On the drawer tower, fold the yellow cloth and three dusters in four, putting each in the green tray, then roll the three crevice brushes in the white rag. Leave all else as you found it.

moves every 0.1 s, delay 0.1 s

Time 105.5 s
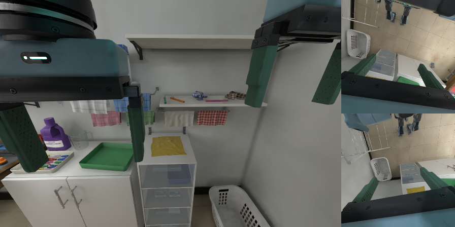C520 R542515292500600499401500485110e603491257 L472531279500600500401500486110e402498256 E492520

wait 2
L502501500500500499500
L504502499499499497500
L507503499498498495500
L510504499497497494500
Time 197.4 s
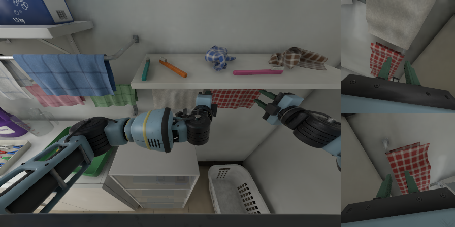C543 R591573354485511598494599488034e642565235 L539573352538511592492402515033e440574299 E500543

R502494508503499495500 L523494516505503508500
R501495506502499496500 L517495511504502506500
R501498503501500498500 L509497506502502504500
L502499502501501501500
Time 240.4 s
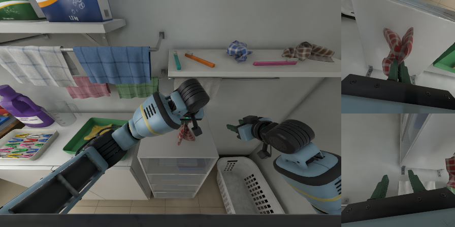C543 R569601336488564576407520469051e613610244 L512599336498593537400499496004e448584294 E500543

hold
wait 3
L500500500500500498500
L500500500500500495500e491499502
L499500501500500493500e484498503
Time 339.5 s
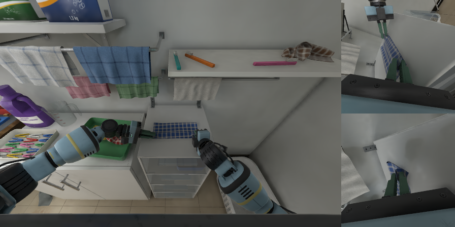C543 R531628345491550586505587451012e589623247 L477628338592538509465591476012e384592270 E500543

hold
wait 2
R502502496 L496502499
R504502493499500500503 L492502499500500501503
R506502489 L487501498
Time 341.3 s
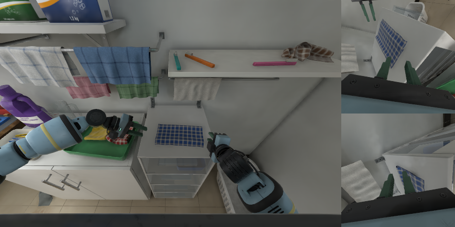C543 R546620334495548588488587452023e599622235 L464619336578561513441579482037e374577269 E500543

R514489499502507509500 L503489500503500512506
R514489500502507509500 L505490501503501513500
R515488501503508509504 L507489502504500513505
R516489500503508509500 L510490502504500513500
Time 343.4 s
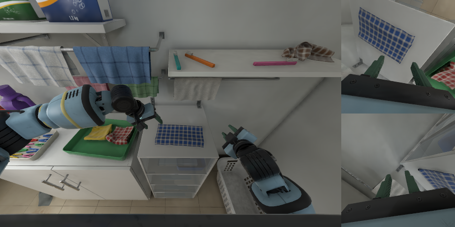C543 R563608333505541591448579467035e597624229 L478608339534590526407537493070e391559290 E500543

L523505502504503511500
L524506503504503511503
L524506503504503510500
L523507503504503510500
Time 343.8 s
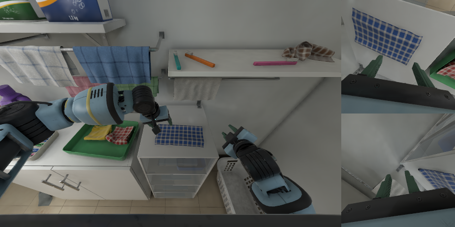C543 R563607333505541591448579467035e598624229 L488610340520593530402522500078e405557297 E500543

L524509504504502508500
L525511505503502506500
L524515506502502506500e534501506
L523517506502502506500
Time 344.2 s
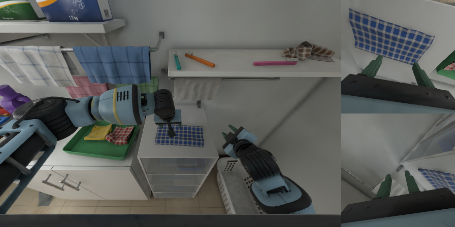C543 R563607333505541591448579467035e597624229 L499614342510593534401509504078e419557301 E500543

L519517505503502505500
L514519504502501505500
L509521504
L506521504501500501500
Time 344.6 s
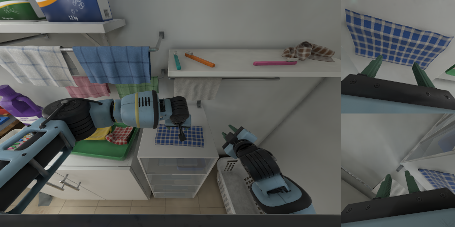C543 R563607333505541591448579467035e597624229 L507621344503593537400501506078e432559302 E500543

L503518503
L501514501
L500508500
hold
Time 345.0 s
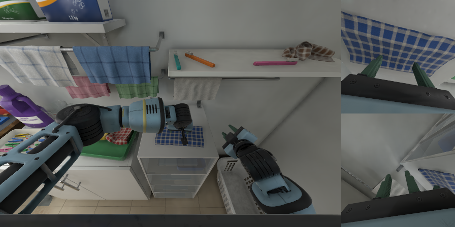C543 R563607333505541591448579467035e598624229 L509629345502593537400500506078e435564302 E500543

hold
hold
L500501500
L500502500
L500503500
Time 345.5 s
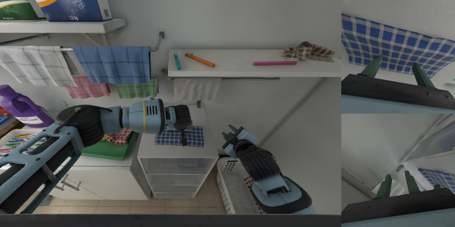C543 R563607333505541591448579467035e598624229 L509630345502593538400500507078e435564302 E500543

L500503500
L500504500
L500504501
L500504500
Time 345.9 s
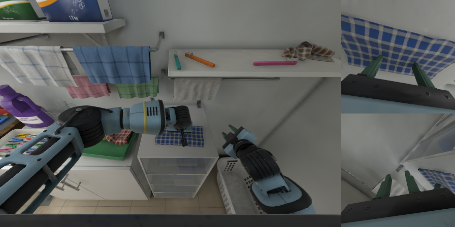C543 R563607333505541591448579467035e598624229 L509631346502593538400500507078e435565302 E500543

hold
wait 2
L500504500499500500494
hold
L500503500
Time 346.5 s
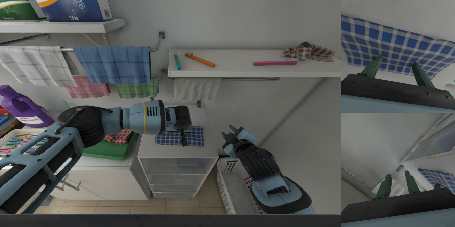C543 R563608333505541591448579467035e598624229 L509631346502593538400500506078e435565302 E500543

hold
L499503500500500500493
hold
hold
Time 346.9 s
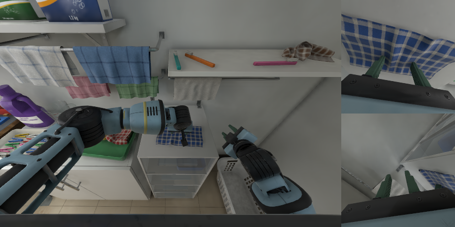C543 R563607333505541591448579467035e598624229 L509631345502593537400500506066e435565302 E500543

hold
L500503500500500500494
hold
L500503500499500500494
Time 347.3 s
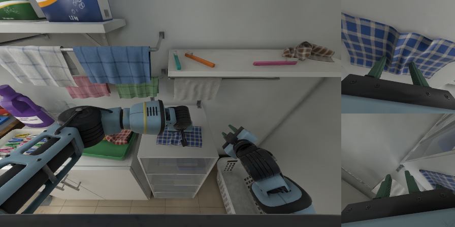C543 R563607333505541591448579467035e598624229 L509631346502593538400500507060e435565302 E500543

hold
L499504500500500500493
hold
L499503500
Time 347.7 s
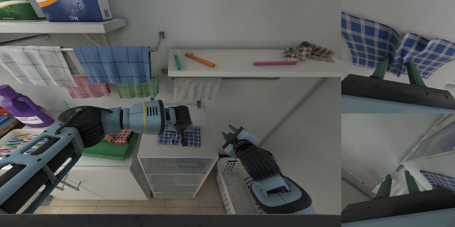C543 R563607333505541591448579467035e598624229 L509631346503593538400500507048e435565302 E500543

hold
L500503500499500500494
hold
L500504500500500500494
hold
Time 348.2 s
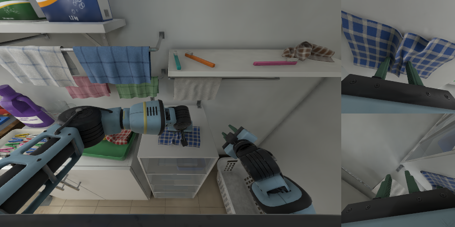C543 R563607333505541591448579467035e598624229 L509631346503593537400500507042e435565302 E500543

L499503500500500500493
hold
L500503500499500500494
L500504500
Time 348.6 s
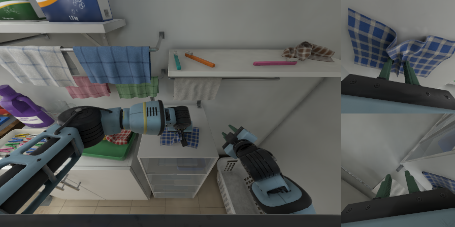C543 R563607333505541591448579467035e598624229 L509631346503592538400500507030e435565302 E500543

L500503500500500500493
hold
L499504500499500500493
hold
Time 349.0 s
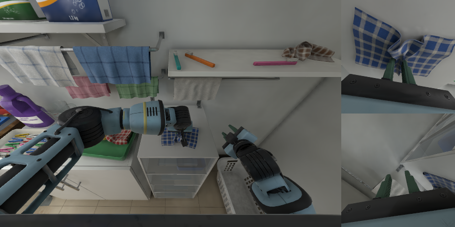C543 R563607333505541591448579467035e598624229 L509631346503592538400500507019e435565302 E500543

L499503500500500501494
L499503500500500501494
hold
L499504500
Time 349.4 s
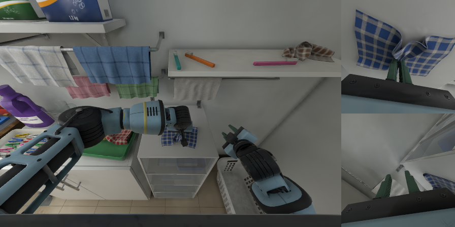C543 R563607333505541591448579467035e598624229 L509631346502593538400500507007e435565302 E500543

hold
L499503500
hold
hold
hold
L499504500
hold
hold
hold
L499503500
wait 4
L500504500
hold
hold
hold
L499503500
hold
hold
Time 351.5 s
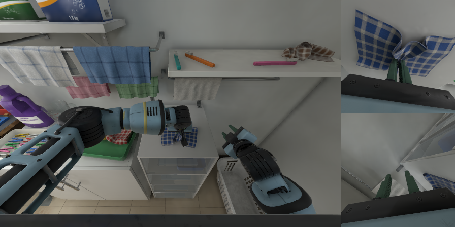C543 R563607333505541591448579467035e598624229 L509631346502593538400500507007e435565302 E500543

hold
hold
L500504500
hold
hold
hold
hold
L499503500
hold
hold
hold
hold
L500504500
hold
hold
hold
L499503500
hold
hold
hold
hold
L500504500
hold
hold
hold
L499503500
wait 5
L500504500
hold
hold
hold
L500498500
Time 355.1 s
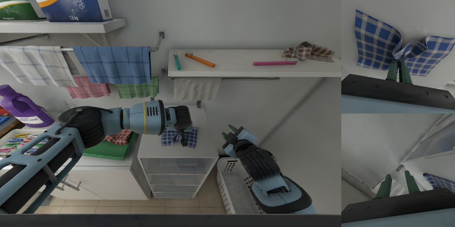C543 R563607333505541591448579467035e598624229 L509631346502593538400500507007e435566302 E500543

L500495499
L501490499
L502486498
L503483498
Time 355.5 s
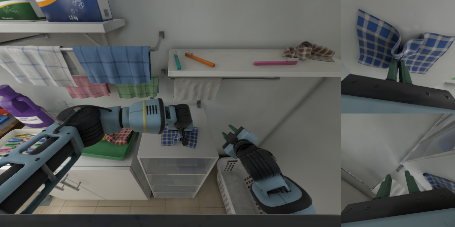C543 R563607333505541591448579467035e598624229 L509628345502593537400500507007e435564302 E500543

L503482497
L503481497
L503481497
L504481497
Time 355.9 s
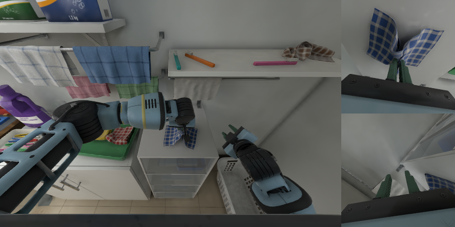C543 R563607333505541591448579467035e598624229 L510620344502593538400500507007e435561302 E500543

L504481497e502488501
L504481497e502487501
L504482497e502489501
L505482497499500499500e503491501
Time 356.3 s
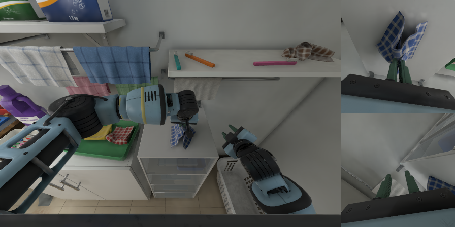C543 R563607333505541591448579467035e598624229 L512612343502593538400500507007e436556303 E500543

L505482497
L505482497500500500500
L504485497
L504488498
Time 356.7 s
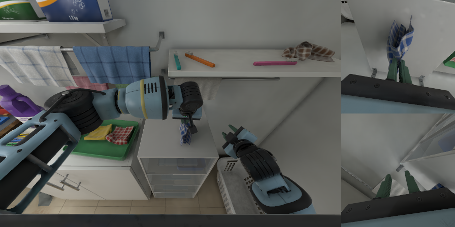C543 R563607333505541591448579467035e598624229 L514604342503593537400500507007e437552303 E500543

L503491499
L501495499
hold
hold
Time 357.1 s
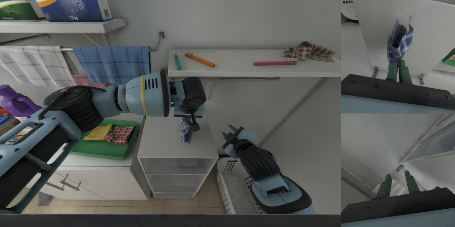C543 R563607333505541591448579467035e598624229 L515601341502593537400500507007e438550303 E500543

hold
hold
hold
hold
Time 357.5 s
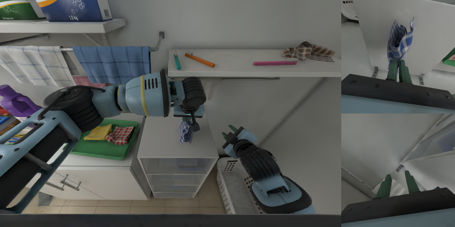C543 R563607333505541591448579467035e598624229 L515601341502593537400500507007e438550303 E500543

hold
hold
hold
hold
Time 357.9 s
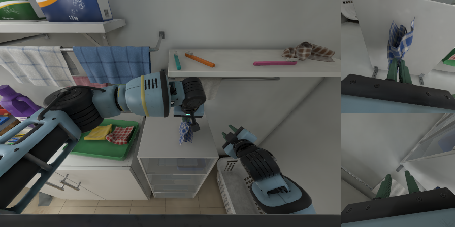C543 R563607333505541591448579467035e598624229 L515601341502593537400500507007e438550303 E500543

hold
hold
hold
hold
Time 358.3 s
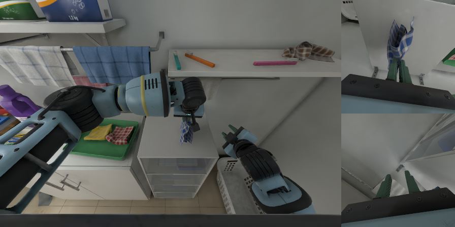C543 R563607333505541591448579467035e598624229 L515601341502593537400500507007e438550303 E500543

hold
hold
hold
hold
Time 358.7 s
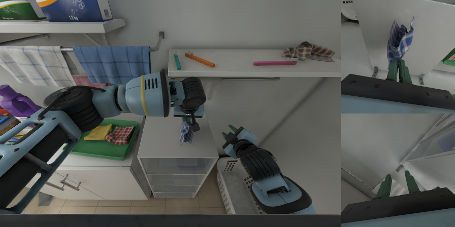C543 R563607333505541591448579467035e598624229 L515601341502593537400500507007e438550303 E500543

hold
hold
hold
L499502500500500498500
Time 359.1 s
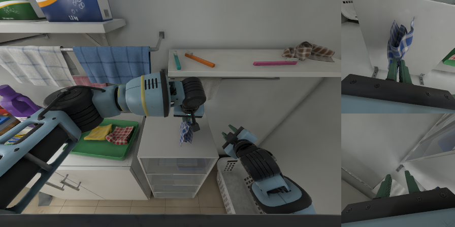C543 R563607333505541591448579467035e598624229 L515601341502593537400500507007e438550303 E500543

L498505500499499495500
L495507501499498492500
L494509501499498490500
L492511500498498489500
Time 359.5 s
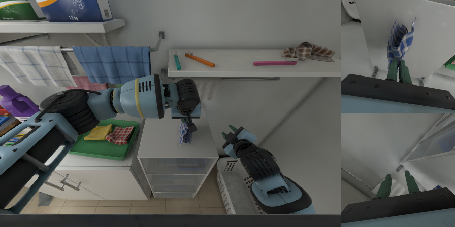C543 R563607333505541591448579467035e597624229 L513603341510593537400509505007e434553303 E500543

L491511500498498488500
L489510501499499487500e469514495
L488510501499500487500
L487510501499500487500
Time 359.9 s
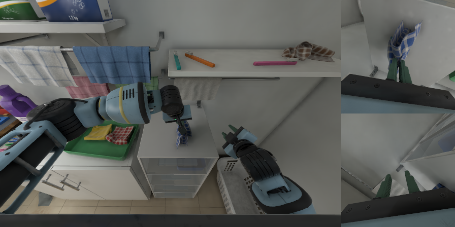C543 R563607333505541591448579467035e598624229 L509608341526590535404527502007e423559302 E500543

L486510500499500487500
L485510500499500487500
L485510500499501488500
L486510501499501488500
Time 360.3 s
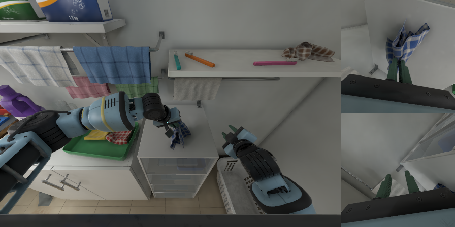C543 R563608333505541591448579467035e598624229 L503612341542584534410544502007e409567297 E500543

L486511501499500488500
L486511501500500489500
L485511501500500489500
L485511501500500489500
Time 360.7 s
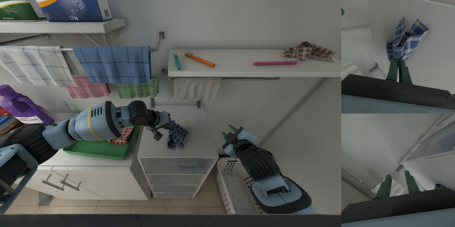C543 R563607333505541591448579467035e598624229 L497616341556576533419559502007e398574290 E500543

L484511501500500489500e479509484
L484510501500500489500
L484510500500499490500
L484508501500499491500
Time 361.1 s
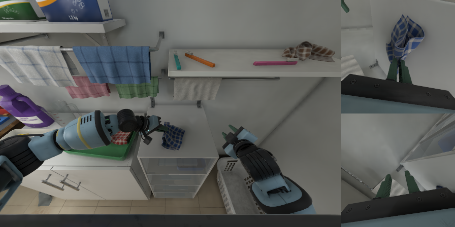C543 R563607333505541591448579467035e598624229 L491621341568566533430571502007e390578283 E500543

L484509501500500492500
L485508501500500492500
L486507500500500493500
L488505500500500495500
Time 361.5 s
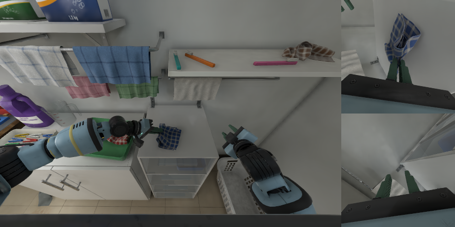C543 R563607333505541591448579467035e598624229 L484624341575557533439579502007e384582277 E500543

L491504501500500496500
hold
L499501500
hold
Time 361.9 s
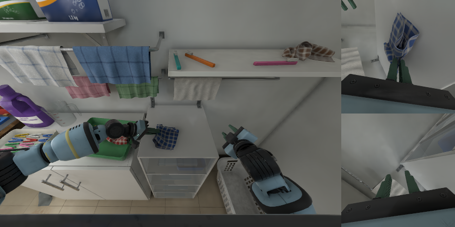C543 R563607333505541591448579467035e598624229 L481626342578554533443582502007e381583273 E500543

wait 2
L502494500499499502500
L504488499499498504500
L505482499499497507500
L505479499499496509500
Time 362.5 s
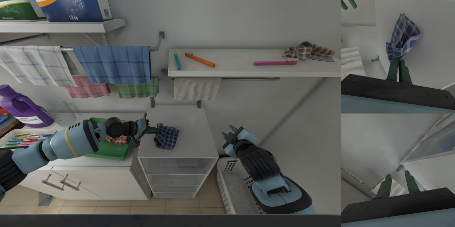C543 R563607333505541591448579467035e598624229 L482623342576556534440580500007e382581275 E500543

L505475500499495510500e504481513
L504476499499494510500e506481513
L501477499499492510500
L499478498499491508500
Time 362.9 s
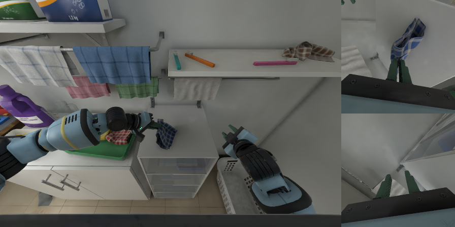C543 R563607333505541591448579467035e598624229 L484614342564567538430571494007e383574280 E500543

L497478496499489506500
L494477494498488505500
L491478492498488505500
L489480491499488505500
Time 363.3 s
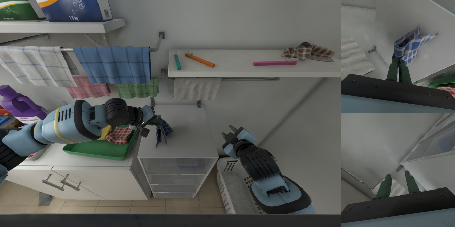C543 R563608333505541591448579467035e598624229 L482604340550573546425563481007e385569283 E500543

L488483491499488504500
L487486492498489504500
L486491494498488504500
L485495497499488504500
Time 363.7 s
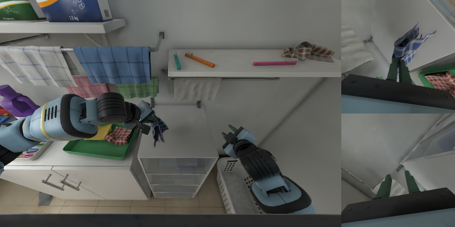C543 R563608333505541591448579467035e598624229 L477596336537577552426558467007e384565284 E500543

L484498499499488502500e498494500
L482499500500487500500
L479500501501487500500
L477501501501487500500
